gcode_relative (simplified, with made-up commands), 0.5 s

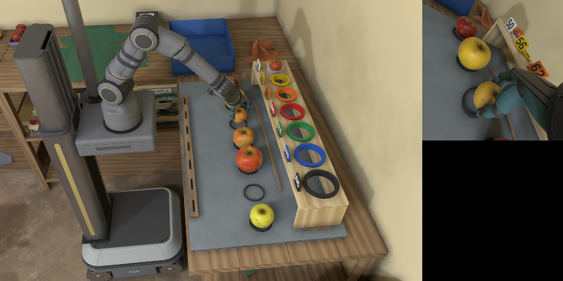R 503 4 66, 0 -1 -100, 77 63 -1, 53, tips 13 5 104, 18 71 105, 4 71 105. Base. Camera 279 -1105 1028, 7 71 -70, 99 -10 0

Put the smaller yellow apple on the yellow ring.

G91 G1 X33.4 Y21.8 Z89.9 A-3.1 B4.0 C0.4 S38.5
